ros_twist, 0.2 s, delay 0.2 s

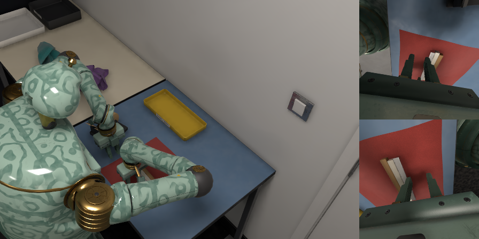R 325 -24 57, 2 9 -100, -100 0 -2, 34. L 320 99 94, 3 -15 -99, 100 1 2, 24. Base. Camera -96 -734 1282, 46 51 -73, 78 -63 5

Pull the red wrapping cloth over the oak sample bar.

right_twist: {linear: {x: -0.084, y: -0.037, z: 0.004}, angular: {x: 0.01, y: -0.04, z: 0.00}}
right_gripper: {position: 0.022}
left_twist: {linear: {x: -0.080, y: -0.041, z: -0.054}, angular: {x: 0.06, y: -0.03, z: 0.01}}
left_gripper: {position: 0.024}
cmd_vel: {linear: {x: 0.000, y: 0.000}, angular: {z: 0.00}}
